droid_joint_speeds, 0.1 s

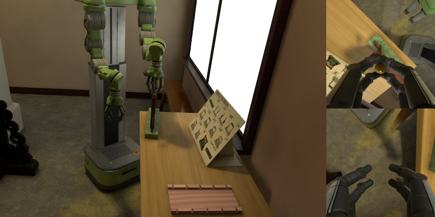R joints 12 -17 54 65 135 128 76, 463 -277 100, 0 0 -100, 68 73 0, 35, tips 18 -25 146, 18 25 147, -18 25 146, -18 -25 146. L joints -30 48 11 56 113 156 150, 583 -95 279, 0 0 -100, -99 -11 0, 0, tips 19 5 147, 18 -6 147, -18 -6 146, -18 5 147. Torso joints 761. Base. Camera 1656 -987 842, -67 61 -43, 64 76 8

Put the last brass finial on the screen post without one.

[0.00, 0.00, 0.00, 0.00, 0.00, 0.00, 0.00, 0.73, 0.000, 0.000, 0.000, 0.000, 0.000, 0.000, 0.000, 0.000, 0.000, 0.000, 0.000, 0.000, 0.00, 0.05, -0.06, -0.03, 0.04, -0.05, 0.05, 1.00, 0.000, 0.000, 0.000, 0.000, 0.000, 0.000, 0.000, 0.000, 0.000, 0.000, 0.000, 0.000, 0.000, 0.000, 0.000, 0.00]
